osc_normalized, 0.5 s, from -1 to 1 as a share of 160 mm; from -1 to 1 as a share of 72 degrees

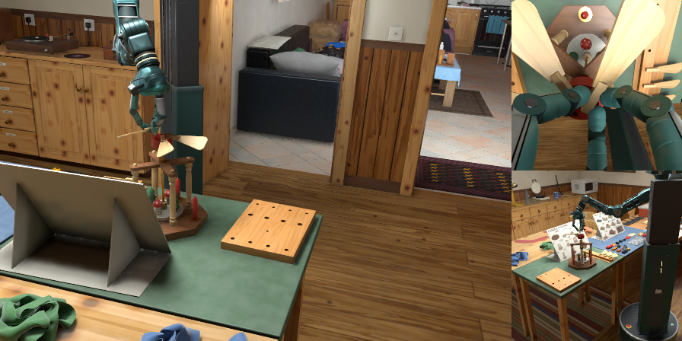R 148 588 1077, 1 -4 -100, 30 -95 4, 11, tips 0 -16 152, 10 6 151, -11 6 151. Base. Camera 473 1877 1502, -41 -83 -38, -90 43 5

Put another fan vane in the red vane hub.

[-0.004, -0.001, -0.017, 0.014, -0.015, -0.001, 1.00, 0.000, 0.000, 0.000, 0.000, 0.000, 0.000, 0.000, 0.000, 0.000, 0.000, 0.000, 0.000]
